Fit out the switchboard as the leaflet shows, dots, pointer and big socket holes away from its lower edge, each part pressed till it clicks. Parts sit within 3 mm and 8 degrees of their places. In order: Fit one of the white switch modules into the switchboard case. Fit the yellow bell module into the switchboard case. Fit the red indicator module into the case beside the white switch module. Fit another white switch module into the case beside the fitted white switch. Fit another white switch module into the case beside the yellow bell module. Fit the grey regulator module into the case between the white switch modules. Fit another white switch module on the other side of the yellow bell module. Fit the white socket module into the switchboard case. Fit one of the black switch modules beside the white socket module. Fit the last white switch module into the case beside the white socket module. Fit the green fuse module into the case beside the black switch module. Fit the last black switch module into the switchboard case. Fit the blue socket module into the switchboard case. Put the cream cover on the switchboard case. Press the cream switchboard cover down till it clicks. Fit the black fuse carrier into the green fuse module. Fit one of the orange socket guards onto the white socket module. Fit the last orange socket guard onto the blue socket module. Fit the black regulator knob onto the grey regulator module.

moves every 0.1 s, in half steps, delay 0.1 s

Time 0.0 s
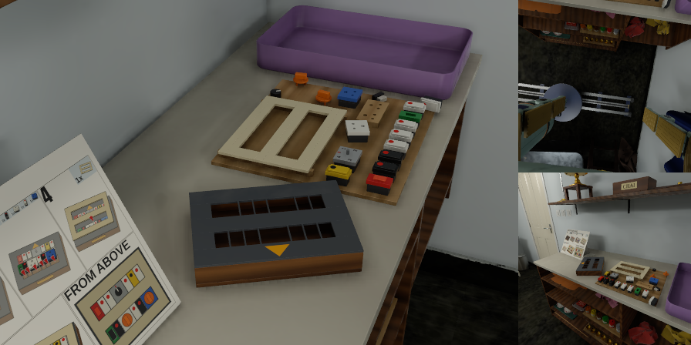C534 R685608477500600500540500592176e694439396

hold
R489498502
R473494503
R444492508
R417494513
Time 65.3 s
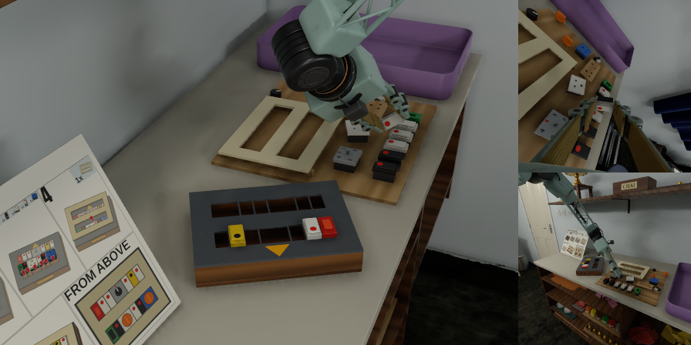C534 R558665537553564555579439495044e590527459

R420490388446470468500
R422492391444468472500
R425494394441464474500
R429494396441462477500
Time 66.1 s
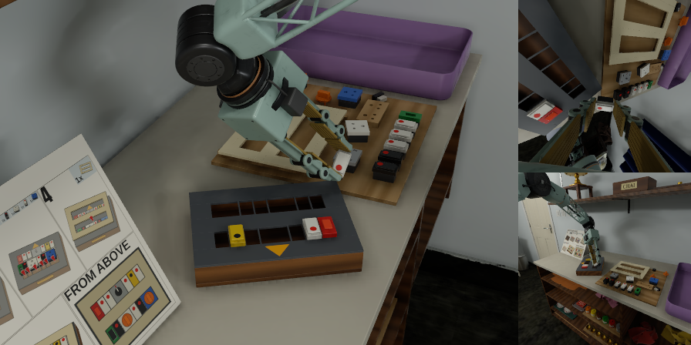C534 R528661493558576529533445576044e579541442

R436504410443458490500
R444506417445460493500
R450508425448462494500
R461510444459470495500
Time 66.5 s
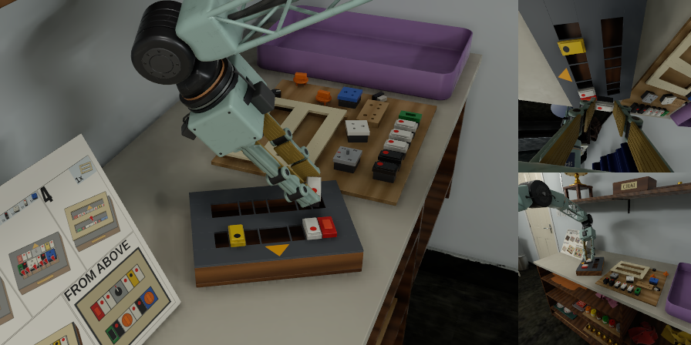C534 R515661475557580516503479598044e575553437

R474514462473480497500
R489518481486492498500
R497518492
R500516500497500500500
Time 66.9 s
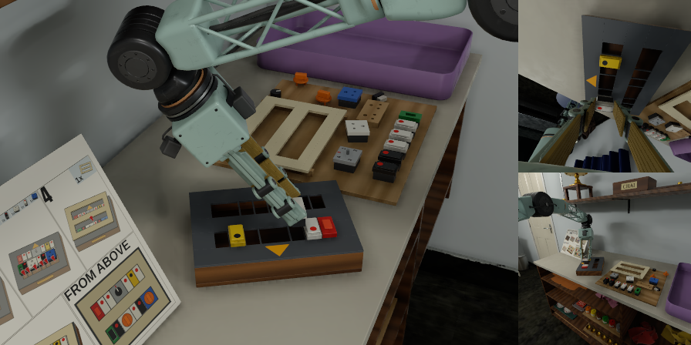C534 R509663466557582509486499599044e572564436

R500508500
hold
R500502500
hold
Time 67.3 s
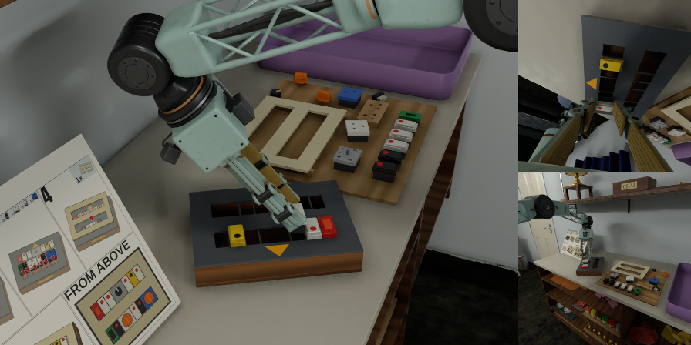C534 R509666466557582508486500599044e572566436

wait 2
R500500500
R501502502
R501504502
R501508502
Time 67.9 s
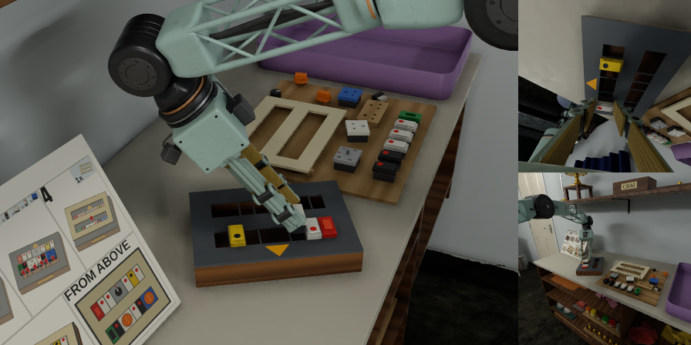C534 R509666466557582508486500599044e572566436

R500510500
R500512500
R500510500
R500510500
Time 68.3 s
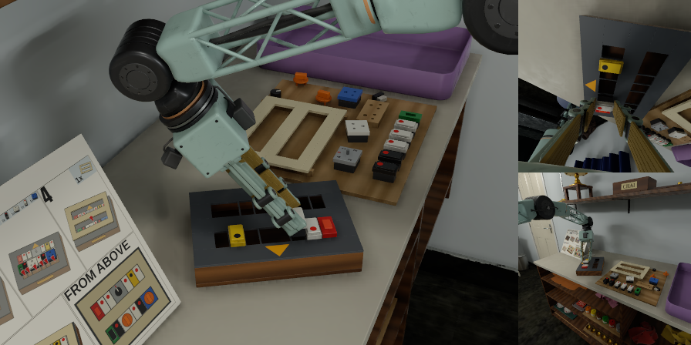C534 R509668466557582508486500599044e572567436

R500512500
R500512500
R500512500
R500512500
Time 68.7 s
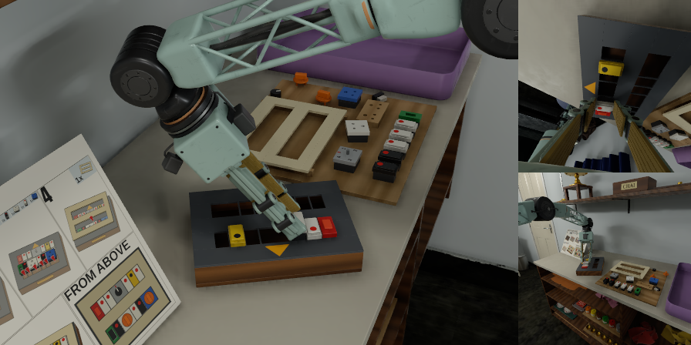C534 R509670466557582508486500599044e572568436

R500512500
R500510500
hold
hold
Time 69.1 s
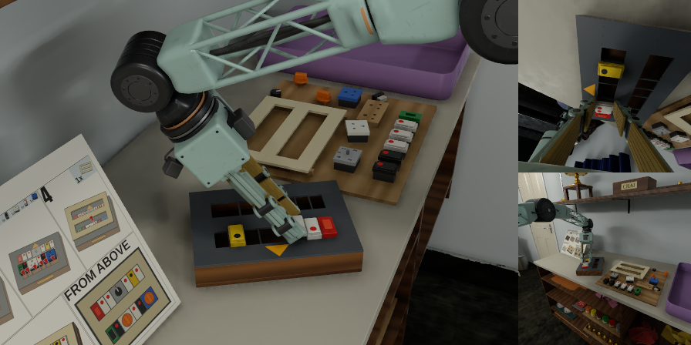C534 R509672466557581508486500599044e571570436

hold
R500500500500500500515
hold
hold
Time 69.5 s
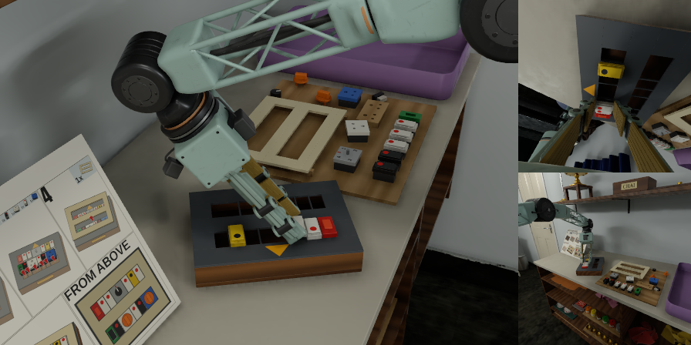C534 R509672466557582508486500599045e571570436

hold
hold
hold
hold
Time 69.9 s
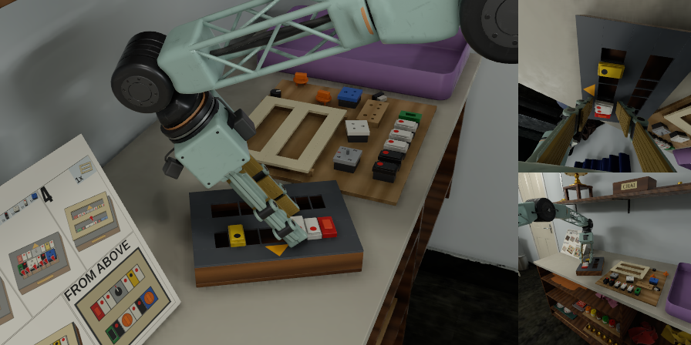C534 R509672466557582508486500599060e571570436

hold
R500494500
R500482500
R503472500
R507468500
R514476502
